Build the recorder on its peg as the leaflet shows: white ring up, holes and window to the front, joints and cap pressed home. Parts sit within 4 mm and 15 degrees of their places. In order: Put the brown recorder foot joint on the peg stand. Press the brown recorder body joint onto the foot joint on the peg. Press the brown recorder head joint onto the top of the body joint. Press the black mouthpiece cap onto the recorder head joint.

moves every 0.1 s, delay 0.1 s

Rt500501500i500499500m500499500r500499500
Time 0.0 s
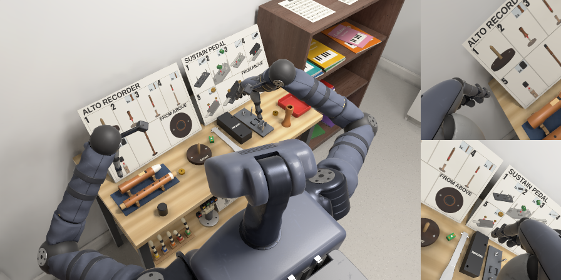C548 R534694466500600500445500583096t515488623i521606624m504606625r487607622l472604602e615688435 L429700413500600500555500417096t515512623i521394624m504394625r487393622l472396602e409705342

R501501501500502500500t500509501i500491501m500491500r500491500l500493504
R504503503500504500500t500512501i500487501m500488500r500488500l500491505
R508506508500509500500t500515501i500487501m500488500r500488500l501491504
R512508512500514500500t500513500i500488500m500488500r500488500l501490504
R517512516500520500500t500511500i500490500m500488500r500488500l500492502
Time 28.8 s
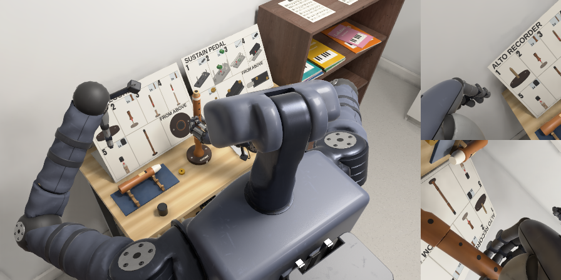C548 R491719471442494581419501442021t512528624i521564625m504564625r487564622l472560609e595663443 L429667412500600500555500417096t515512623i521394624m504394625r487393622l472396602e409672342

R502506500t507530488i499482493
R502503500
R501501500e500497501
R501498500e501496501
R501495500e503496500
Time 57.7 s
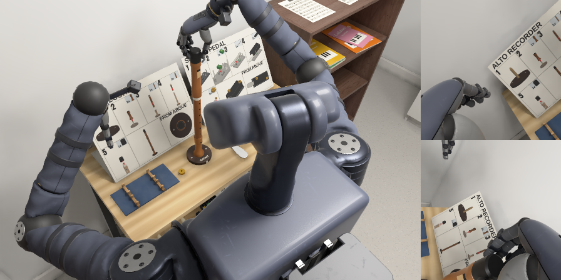C548 R491648471498600502400498509026t515526624i521566625m503567625r488561621l473563609e574649449 L429667412500600500555500417096t515512623i521394624m504394625r487393622l472396602e409672342

hold
R500507502
R500504502
R500501502
R500498501
R500495500
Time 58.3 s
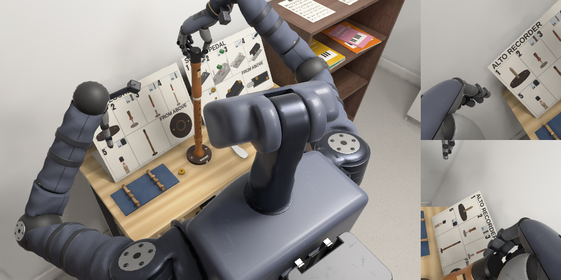C548 R491647472499600502400499509026t515525624i521566625m503567626r488561621l473563609e573648449 L429668413500600500555500417096t515512623i521394624m504394625r487393622l472396602e409673342

R500493499
R500494499
hold
hold
hold
R500503500
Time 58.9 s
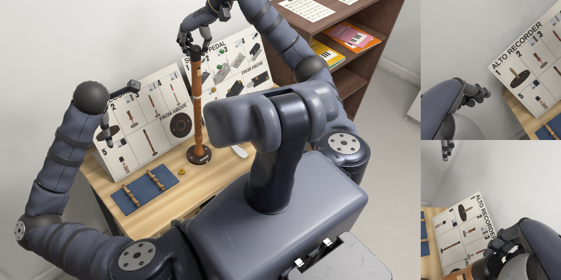C548 R491646472499600502400499509026t515525624i521566625m503567626r488561621l473563609e572647449 L429668413500600500555500417096t515512623i521394624m504394625r487393622l472396602e409672342

R500506500t500516496i500491498m501493497
R500505500t500505499i500497499m500498499
Rt500499500i500501500m500501500r500501500l500501500
Rt500498500i500502500m500502500r500503500l500503500
Rt500497500i500503500m500503500r500504500l500504500
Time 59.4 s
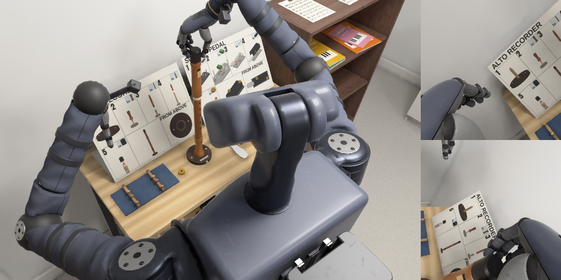C548 R491647472499600502400499509029t515524624i521567625m503568626r488561621l473563609e573648449 L429668413500600500555500417096t515512623i521394624m504394625r487393622l472396602e409672342

Rt500496500i500504500m500504500r500505500l500505500
Rt500495500i500506500m500507500r500511500l500512500
R500500500m500505500r500511500
Ri500503500
hold
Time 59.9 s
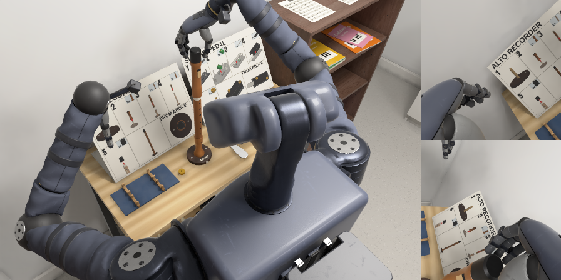C548 R491647472499600502400499509042t515518624i521574625m503576626r488575621l472577609e573648449 L429668413500600500555500417096t515512623i521394624m504394625r487393622l472396602e409672342

Rl500501500
hold
R500500500t500501500
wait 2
R500496500t500493500i500507500m501506499r500507500l501505500
R500492500
R501485499m500505500r500505500l500504500
R504480499l499503500
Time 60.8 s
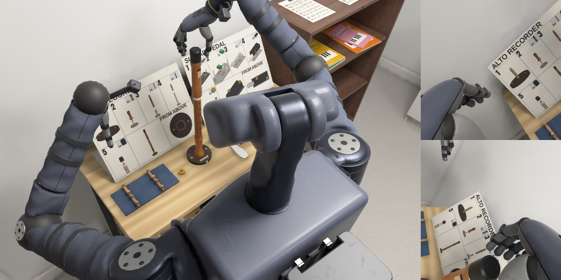C548 R491645472500600502400499508053t515513624i521581625m504581625r488582621l473582609e572647449 L429668413500600500555500417096t515512623i521394624m504394625r487393622l472396602e409672342

R512477498
R522478496l500501500
R534484495
R542490494
R548494493e539502495
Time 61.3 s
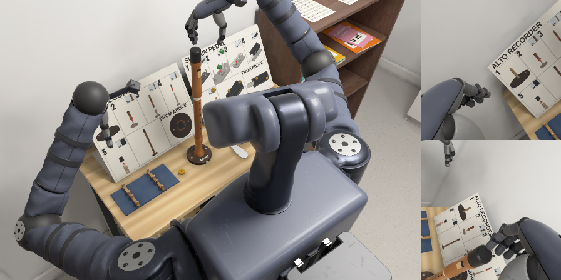C548 R505634470499600502400499509056t515511624i521582625m504582625r488582621l473584609e580643449 L429668413500600500555500417096t515512623i521394624m504394625r487393622l472396602e409672342

R549496492
R544498492
R536499494
R524499496
R514499498
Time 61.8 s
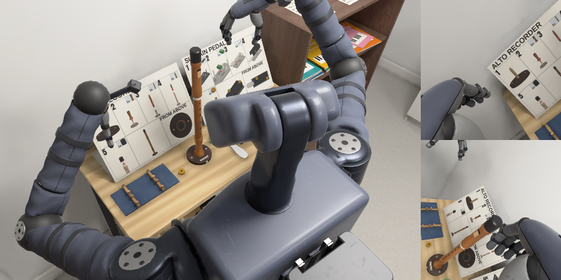C548 R525633467499600502400499509056t515511624i521582625m504582625r488582621l473584609e596644446 L429668413500600500555500417096t515512623i521394624m504394625r487393622l472396602e409672342

R506499499
hold
hold
hold
hold
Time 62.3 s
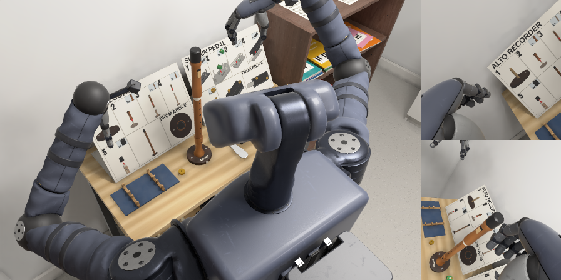C548 R528633467499600502400499508056t515511624i521582625m504582625r488582621l473584609e598644445 L429668413500600500555500417096t515512623i521394624m504394625r487393622l472396602e409672342

hold
hold
hold
hold
hold
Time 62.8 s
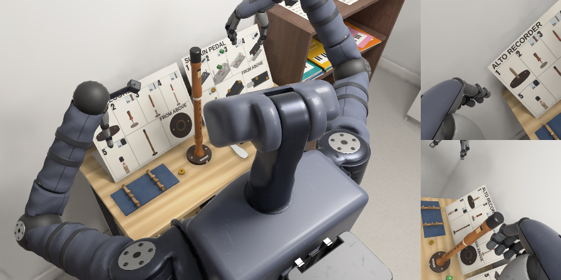C548 R528633467499600502400499509056t515511624i521582625m504582625r488582621l473584609e598644445 L429668413500600500555500417096t515512623i521394624m504394625r487393622l472396602e409672342

done
